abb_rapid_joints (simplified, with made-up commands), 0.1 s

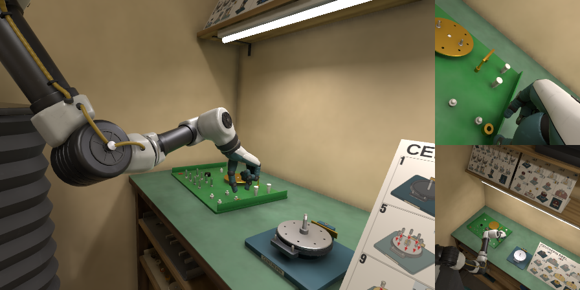R joints 12 23 86 3 -66 34, 496 -438 65, 0 -1 -100, 84 -54 0, 15, tips 15 25 124, 15 68 125, 6 43 75, -10 40 66, -21 39 59. Torso joints 426. Base. Camera -162 -671 323, 88 43 -19, 44 -90 4
MoveAbsJ [11.6,23.3,86.1,2.9,-66.1,33.7], v10, fine, tool0;
g_MoveTo 15.4;
Set_thumb [15.2,25.3,124.0];
Set_index [15.0,68.0,125.0];
Set_middle [6.4,43.5,74.5];
Set_ring [-10.0,40.2,66.3];
Set_little [-21.5,39.1,59.3];
Set_torso [426.3];
Set_base [0.0,0.0,0.0];

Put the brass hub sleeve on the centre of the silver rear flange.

MoveAbsJ [12.2,22.4,83.9,3.6,-64.0,31.0], v100, fine, tool0;
Set_thumb [15.2,25.1,124.0];
Set_index [15.6,68.0,125.1];
Set_middle [6.3,43.5,74.6];
Set_ring [-10.0,40.2,66.5];
Set_little [-21.5,38.7,59.3];
